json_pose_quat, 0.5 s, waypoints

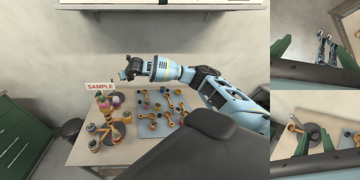R 646 -267 251, 73 -1 -68, -1 -100 0, 29. L 334 396 420, 0 0 -100, 26 -97 0, 110. Base. Head -32 40. Camera 151 -45 588, 65 -41 -64, -53 -85 0
{"right": {"position": [0.646, -0.267, 0.251], "rotation": [0.002, 0.917, -0.004, 0.399], "gripper": 0.029}, "left": {"position": [0.334, 0.396, 0.420], "rotation": [0.001, 0.991, 0.131, 0.001], "gripper": 0.110}, "base": [0.000, 0.000, 0.000], "head": [-0.559, 0.698]}

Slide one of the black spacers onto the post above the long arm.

{"right": {"position": [0.669, -0.218, 0.275], "rotation": [-0.049, 0.909, 0.110, 0.398], "gripper": 0.017}}
